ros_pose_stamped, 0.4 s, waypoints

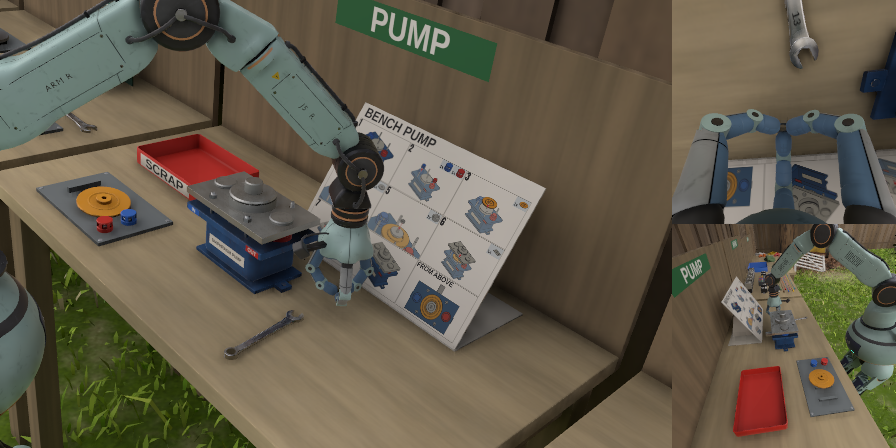R 479 -294 34, 0 -1 -100, 61 79 0, 8, tips 0 -14 131, 10 6 130, -10 5 131. Base. Camera -324 -1022 758, 64 60 -48, 73 -68 12
pose: {position: {x: 0.4792, y: -0.2937, z: 0.0337}, orientation: {x: 0.323, y: 0.947, z: -0.003, w: 0.002}}
gripper: {position: 0.0081}
thumb: {thumb_x: 0.0000, thumb_y: -0.0136, thumb_z: 0.1311}
index: {index_x: 0.0101, index_y: 0.0059, index_z: 0.1303}
middle: {middle_x: -0.0097, middle_y: 0.0050, middle_z: 0.1305}
base: {forward: 0.0000, left: 0.0000, turn_left: 0.000}

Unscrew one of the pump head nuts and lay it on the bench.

pose: {position: {x: 0.4796, y: -0.2942, z: 0.0028}, orientation: {x: 0.421, y: 0.907, z: -0.004, w: 0.004}}
gripper: {position: 0.0000}
thumb: {thumb_x: 0.0000, thumb_y: -0.0079, thumb_z: 0.1276}
index: {index_x: 0.0029, index_y: 0.0009, index_z: 0.1248}
middle: {middle_x: -0.0007, middle_y: 0.0020, middle_z: 0.1245}
